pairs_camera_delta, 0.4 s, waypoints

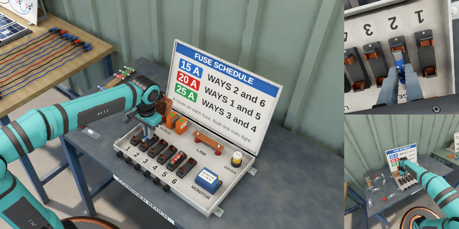R -91 76 1311, 1 72 70, -76 -45 47, 12. Camera 1032, -1 -71 -70

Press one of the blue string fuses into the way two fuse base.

position x=-2 y=+9 z=+8 grip=-12
